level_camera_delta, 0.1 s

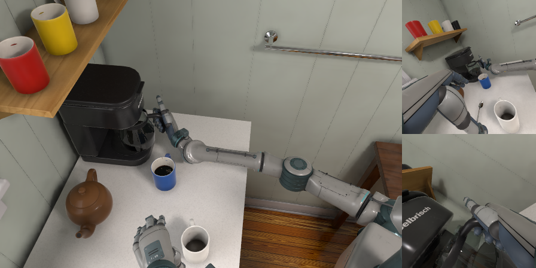R -202 813 784, -98 -18 11, 11 -4 99, 0, tips 65 96 80, 21 34 69, 5 28 58, -11 25 51, -27 27 51. L -72 697 280, 12 93 36, 47 26 -84, 93, tips 15 10 122, 21 -103 119, 4 -105 123, -13 -106 119, -28 -102 98. Camera 1870, 0 76 65, 100 0 0

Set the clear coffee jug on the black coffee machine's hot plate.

R499501499500501499500t499500500i501501495m500502497r500502496l500501499 L501499499500500500500
